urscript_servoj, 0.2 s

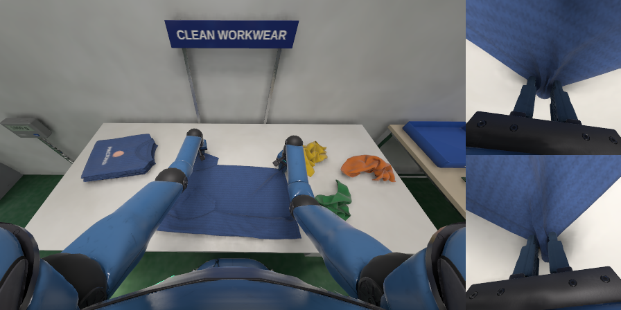R joints 7 31 62 0 -93 38, 616 -284 835, 0 0 -100, 71 70 0, 20. L joints -3 46 34 -5 -61 16, 743 200 838, 32 6 -94, -20 98 0, 26. Torso joints 702. Base. Head 0 52. Camera 103 0 1621, 62 0 -79, 0 -100 0
servoj([0.1256, 0.5490, 1.0803, -0.0044, -1.6255, 0.6640]) # right
rq_move(202) # right
servoj([-0.0497, 0.8059, 0.5855, -0.0911, -1.0674, 0.2787]) # left
rq_move(184) # left
set_torso([0.702])
set_base([0.000, 0.000, 0.0000])
set_head([-0.0007, 0.9061])

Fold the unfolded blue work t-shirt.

servoj([0.1275, 0.5458, 1.0735, 0.0055, -1.6182, 0.6626]) # right
rq_move(218) # right
servoj([-0.0520, 0.8034, 0.5825, -0.0917, -1.0684, 0.2812]) # left
rq_move(210) # left
